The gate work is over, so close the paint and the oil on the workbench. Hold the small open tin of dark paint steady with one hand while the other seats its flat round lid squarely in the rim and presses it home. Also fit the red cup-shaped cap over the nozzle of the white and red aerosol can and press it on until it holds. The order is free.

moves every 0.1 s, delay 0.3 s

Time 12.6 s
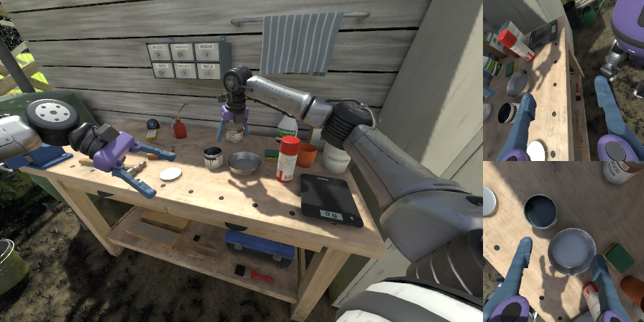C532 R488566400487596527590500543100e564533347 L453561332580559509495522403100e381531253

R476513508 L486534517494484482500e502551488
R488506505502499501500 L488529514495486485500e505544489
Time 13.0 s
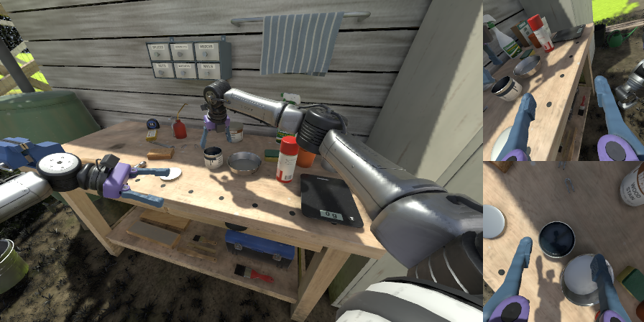C532 R471574405485594531589500545100e549536347 L446577340589537526524509403100e378554248

hold
hold
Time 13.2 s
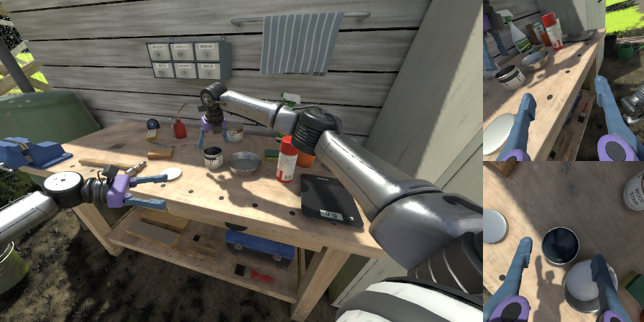C532 R469575406484593532589500546100e545537347 L443583343590528534534502406100e379565246

hold
hold
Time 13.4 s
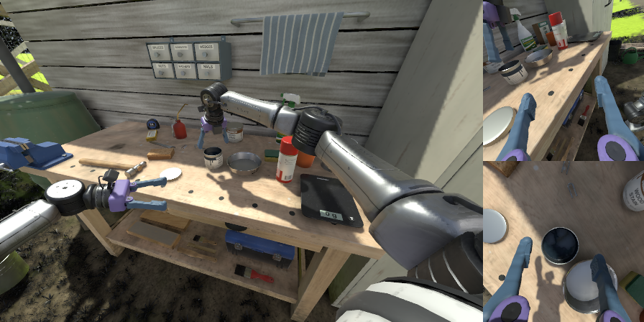C532 R469575406484593532589500546100e546537347 L442585344590525536538500407100e380568245

L500500500
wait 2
R497509503
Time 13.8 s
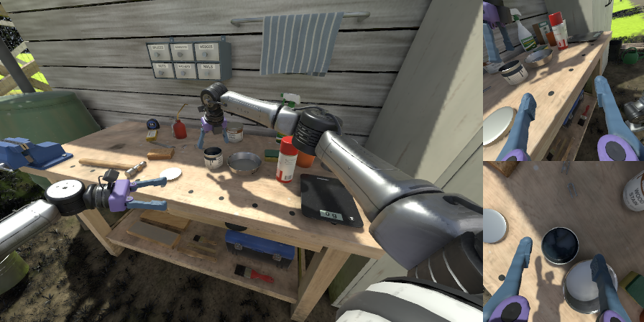C532 R469575406484593532589500546100e546537347 L442585344590526536538500407100e380568245

R494518506
R494523505
R496523503
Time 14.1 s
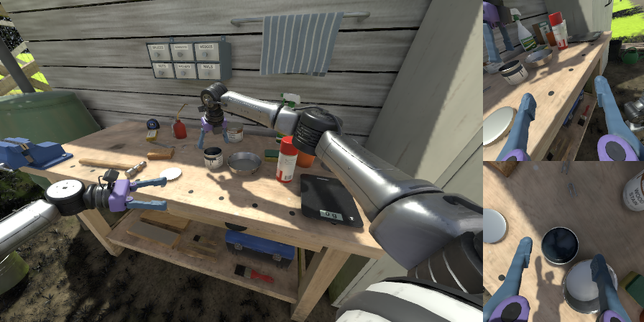C532 R469575406484593532589500546100e546537347 L442585344590526536538500407100e380568245

R498521502
R499518500
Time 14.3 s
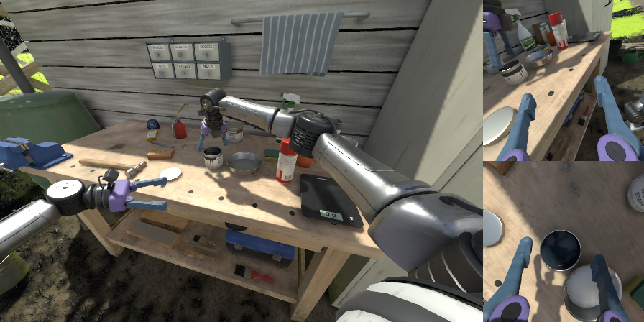C532 R467582408484593532589500546100e543539347 L442585344590526536538500407100e380568245

R500511500
R501505500
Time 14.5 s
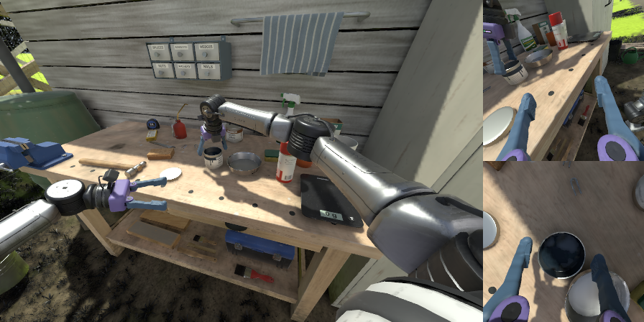C532 R467587408484593532589500546100e543542347 L442585344590526536538500407100e380568245

R500501500
hold
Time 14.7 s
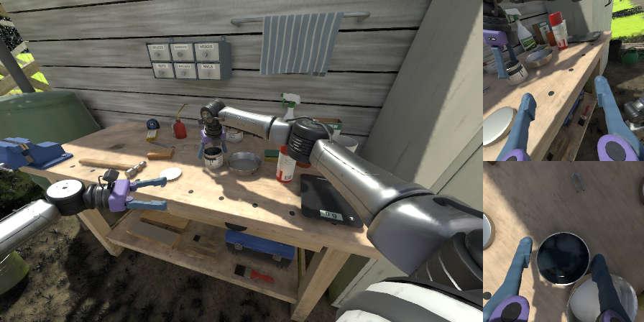C532 R467589408484593532589500546100e543543346 L442585344590526536538500407100e380568245

R500500500500500500464
hold
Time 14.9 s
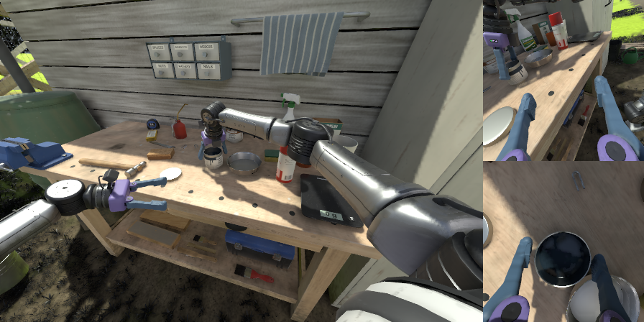C532 R467590408484593532589500546100e543543347 L442585344590526536538500407100e380568245

hold
hold
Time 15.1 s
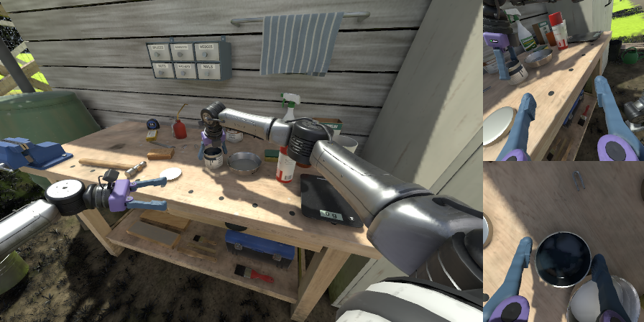C532 R467590408484593532589500546100e543543347 L442585344590526536538500407100e380568245

hold
hold
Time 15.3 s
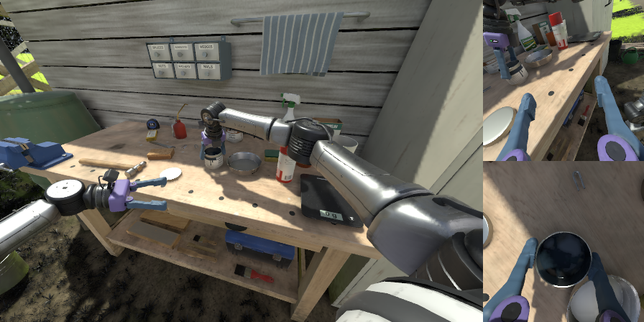C532 R467590408484593532589500546083e543543347 L442585344590526536538500407100e380568245

R500488499
R501476496
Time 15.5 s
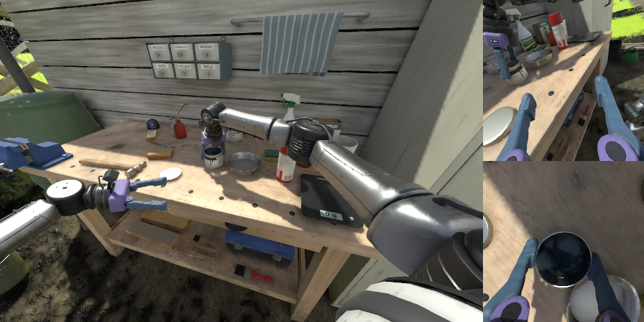C532 R467590408484593532589500546083e543543347 L442585344590526536538500407100e380568245

R503469485500498500500
R506470473500495500500
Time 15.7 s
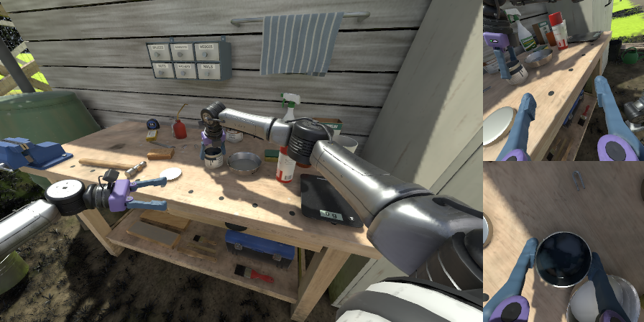C532 R467588408484593532589500546083e543542346 L442585344590526536538500407100e380568244

R508475466500494500500
R509482464499493500500
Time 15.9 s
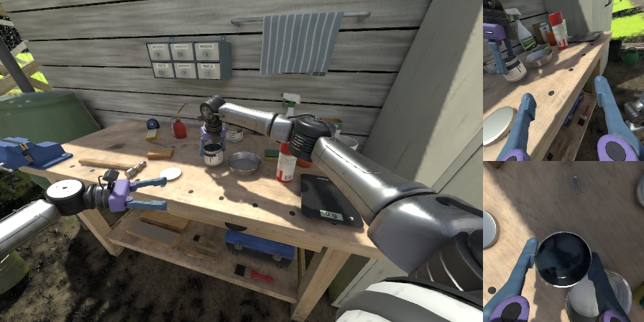C532 R467583406484593532589500546083e544541347 L442585344590526536538500407100e380568244

R509491461499493500500
R510499459499493500500
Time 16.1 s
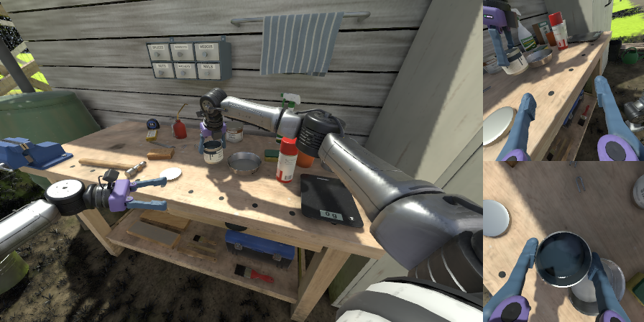C532 R469577400482593532587499550083e548538347 L442585344590526536537500407100e380568245

R510507458499492500500
R509513460499492500500
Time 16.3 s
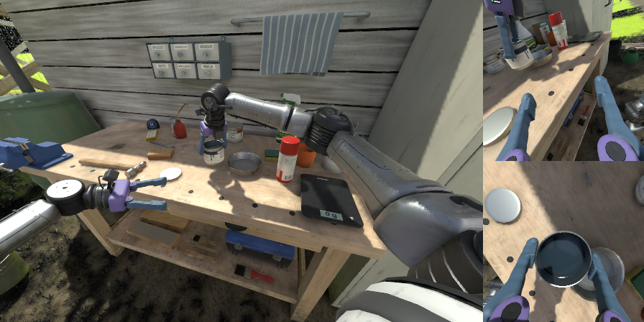C532 R471574392481593531584500554082e554537348 L442585344590525536537500407100e380568245

R508518464500493500500
R507521467500494500500
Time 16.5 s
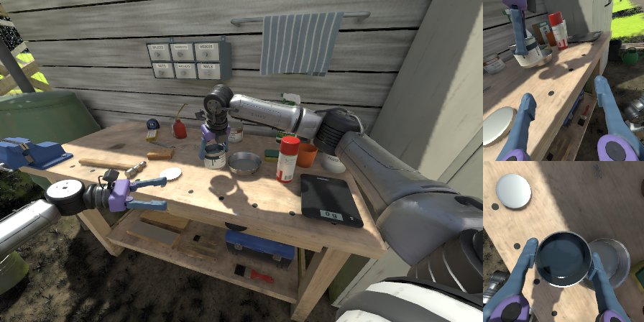C532 R474575380478593529580500560082e563538347 L442585344590526536537500407100e380568245

R506519473499496500500
R505513481499497500500
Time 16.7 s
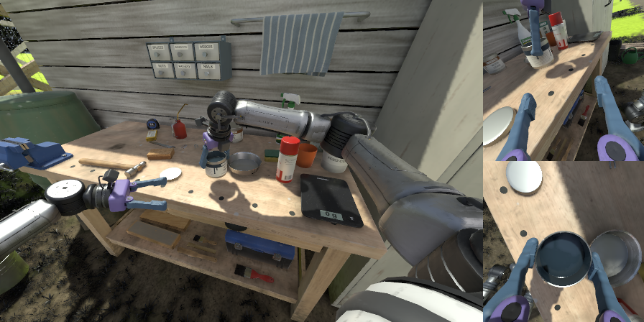C532 R475578374477593528577500563082e565539347 L442585344590526536537500407100e380568245

R503507490
hold
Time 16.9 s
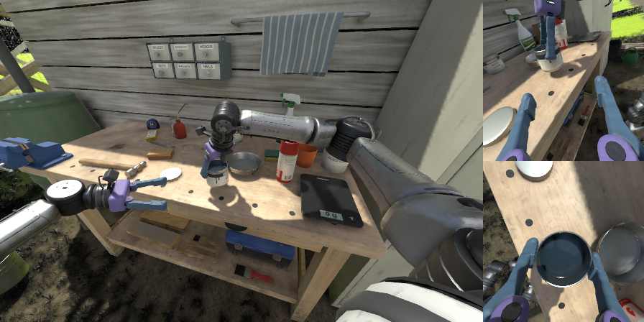C532 R477583367476593527575500567082e569541347 L442585344590526536537500407100e380568245

hold
hold
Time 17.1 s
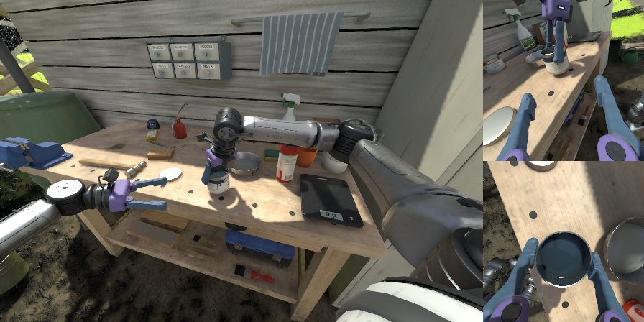C532 R478586364475593526573500568082e571543346 L442585344590526536538500407100e380568245

R500506500
R500512500
R500510500
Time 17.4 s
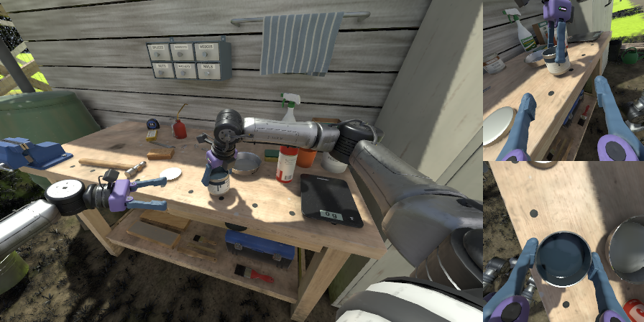C532 R478586364475593526573500568082e571543346 L442585344590526536538500407100e380568245

R500504500
hold
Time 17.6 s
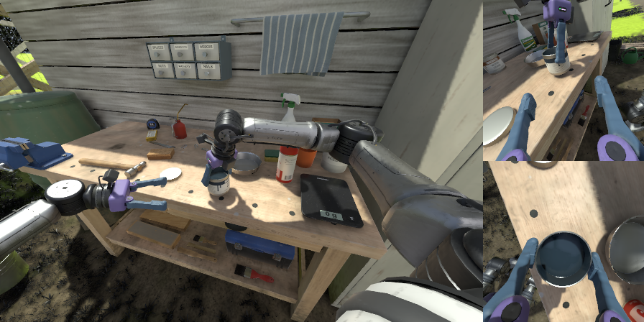C532 R478587364476593526573500568082e571544346 L442585344590526536538500407100e380568245

hold
hold
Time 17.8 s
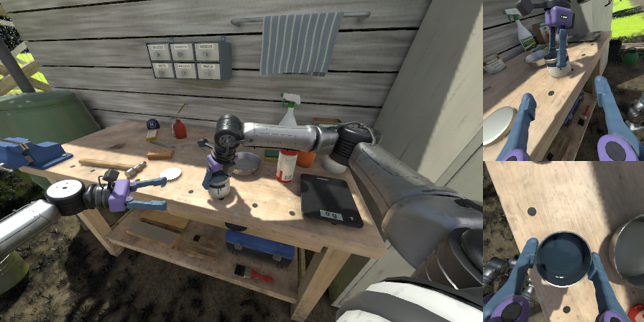C532 R478590364475593526573500568082e571545346 L442585344590526536538500407100e380568244

R500502499500500500517
hold
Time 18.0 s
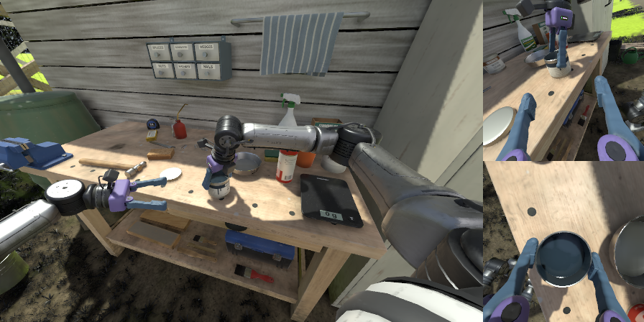C532 R478590364476593527573500568082e571545346 L442585344590526536538500407100e380568245

R500501500
hold
hold
